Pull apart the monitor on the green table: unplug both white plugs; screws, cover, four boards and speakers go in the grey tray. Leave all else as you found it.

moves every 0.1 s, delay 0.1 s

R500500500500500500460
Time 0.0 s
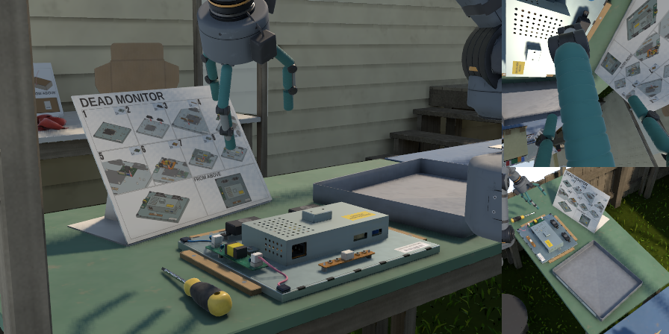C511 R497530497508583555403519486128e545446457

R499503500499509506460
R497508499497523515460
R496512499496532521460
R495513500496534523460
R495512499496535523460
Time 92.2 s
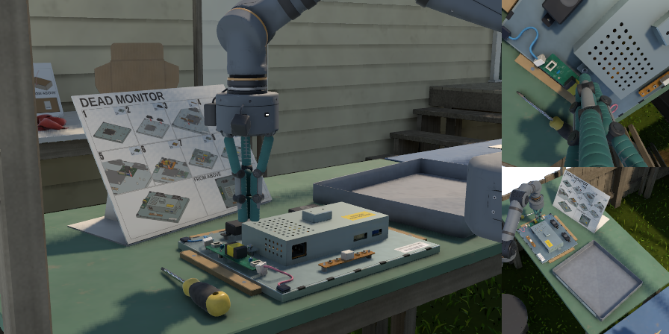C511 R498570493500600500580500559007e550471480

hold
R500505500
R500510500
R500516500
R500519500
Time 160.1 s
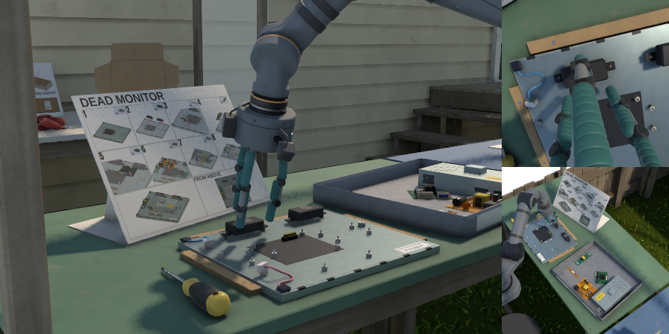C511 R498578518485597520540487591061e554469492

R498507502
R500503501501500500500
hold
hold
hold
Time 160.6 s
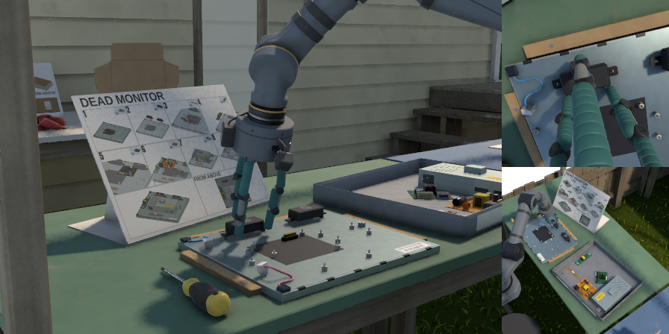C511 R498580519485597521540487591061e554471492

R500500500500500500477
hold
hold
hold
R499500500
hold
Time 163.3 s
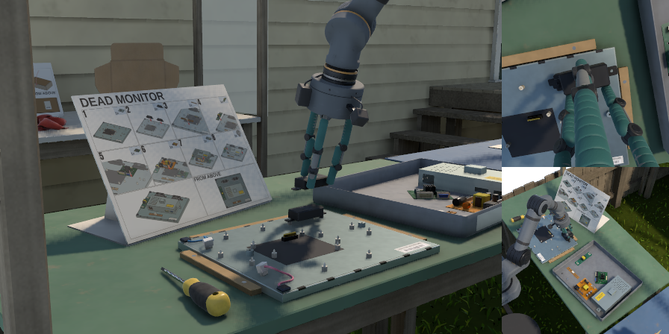C511 R536565551483597520536487592047e585451515

R547501538500499500500
R547501539501498500500
R547500538
R546500538500499500500
R546501538500498500500
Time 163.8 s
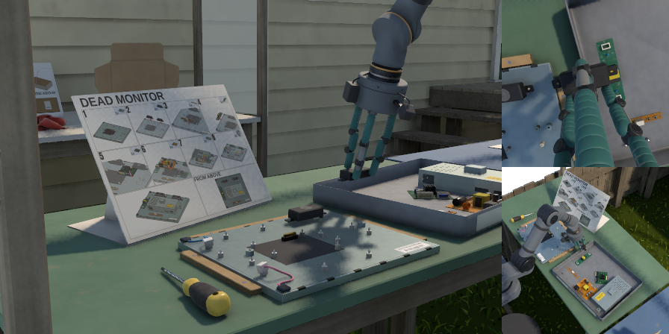C511 R561565572483596520533487593047e603450530

R546502538500498500500
R542504535500498500500
R529511524
R516517513
R505513505
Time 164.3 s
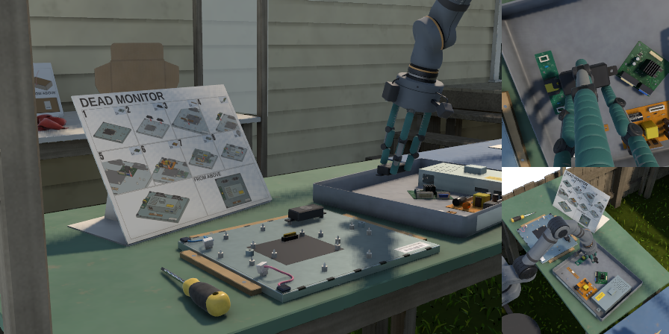C511 R582569589482597518530488595047e616455541

hold
R500500500
hold
R500502500
R501511500
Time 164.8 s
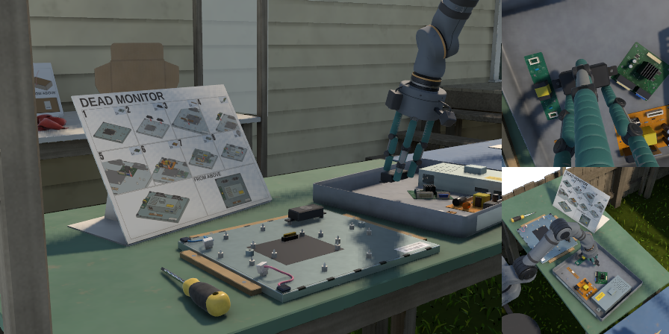C511 R583572590482597519530487594047e616456542

R502521501
R502524501500499500500
R502521501
R502516500
R501510499
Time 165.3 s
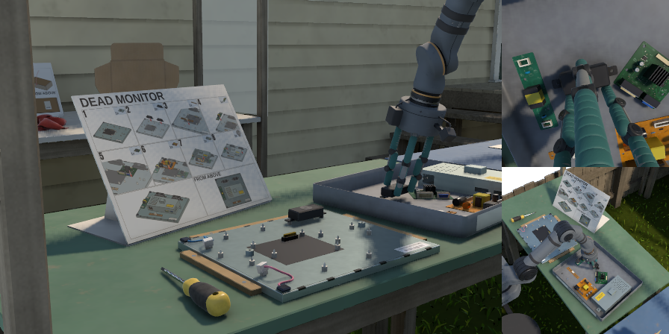C511 R584582591483597519529487595047e614463547

R500505500
R500503500500500500513
hold
hold
hold
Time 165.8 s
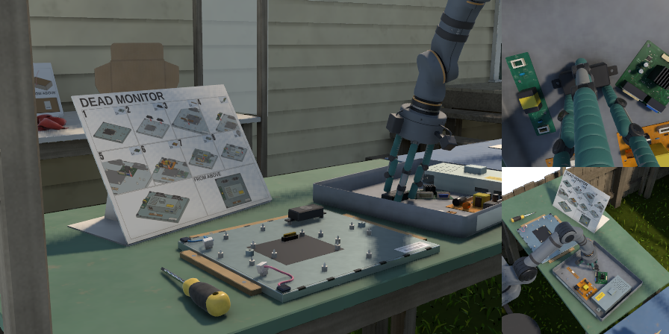C511 R584585591482597519529487595056e614464548

hold
hold
R503484497
R506467493
R504456487
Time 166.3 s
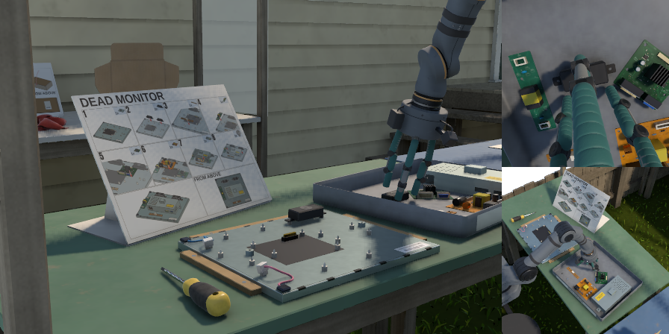C511 R585578589482596519529487595060e616459544

R498455481499501500500
R479470471499502500500
R461488462499502499500
R450497458499502499500
R449499458500503499500
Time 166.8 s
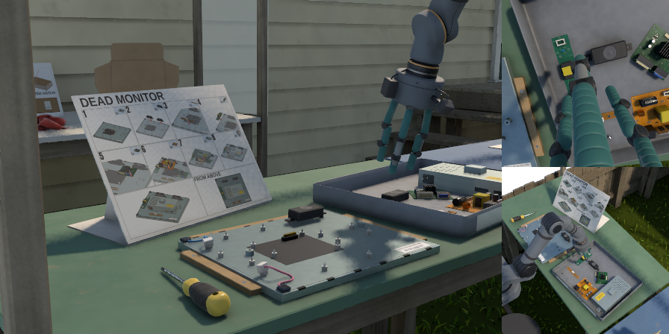C511 R571564573482597519532487594060e609447529

R451499458500503500500
R451499457500503500500
R450499458500503500500
R450500459500503500500
R451504460500503500500
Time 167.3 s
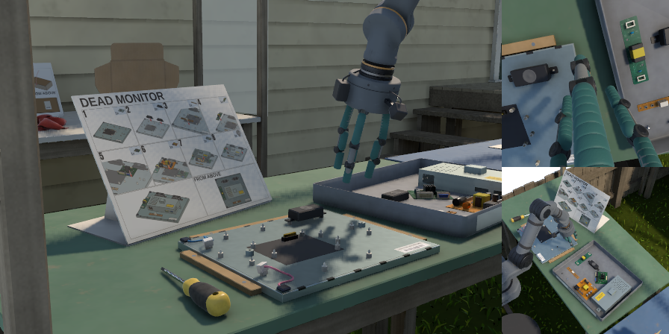C511 R544564550484597520538487592060e588447512

R454509464500503500500
R467517478
R481523492
R493516500
hold
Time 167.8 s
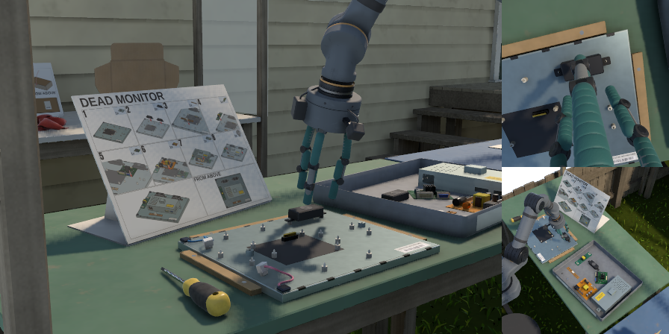C511 R529572539485597520540487591060e573454506

R500499500
hold
R499502501
R498509503
R497517504
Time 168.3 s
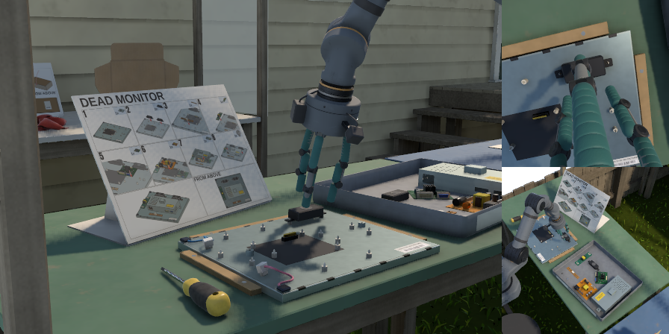C511 R529574540484597520540487591060e573456507

R496518504
R496515504
R498508503
R500503501
hold
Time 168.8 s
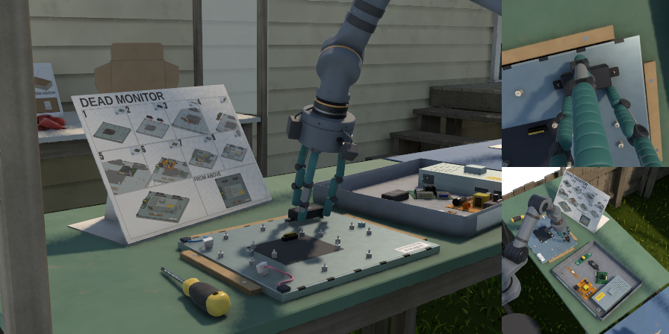C511 R527580541484597520540487591060e569460509

hold
hold
R500500500500500500478
hold
hold
hold
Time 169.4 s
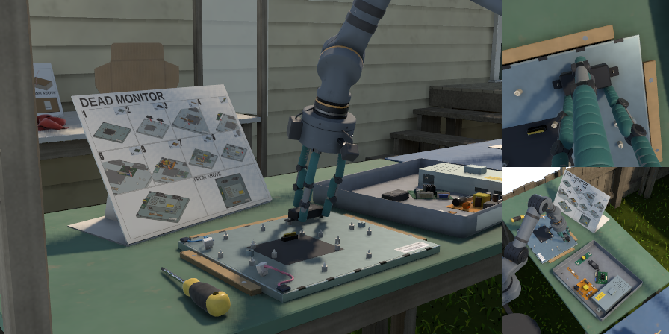C511 R528580541485597520540487591051e569460509

hold
hold
hold
hold
hold
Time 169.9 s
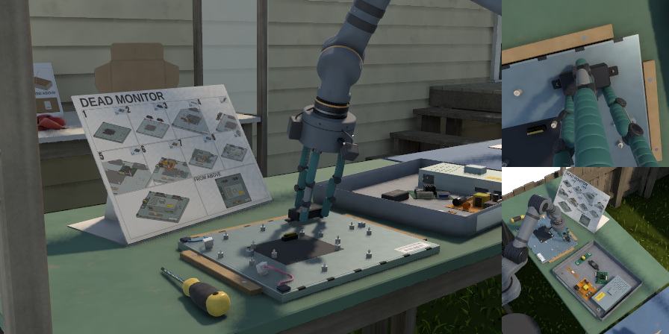C511 R528580541485597520540488591048e569460509

hold
R499498501
R499496501
R499493501501500501500
R499491500
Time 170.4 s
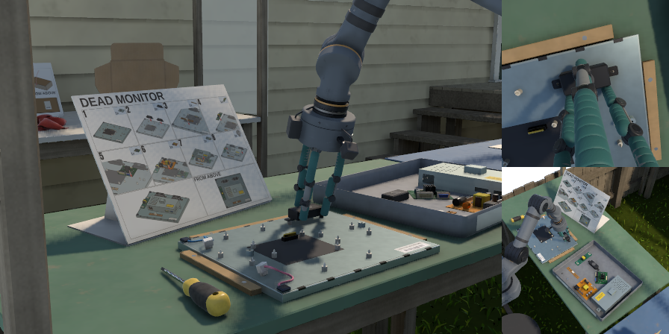C511 R527579541484597520540487591048e570459509

R500489500
R501484501
R508474504
R518468508500499500500
R536479517
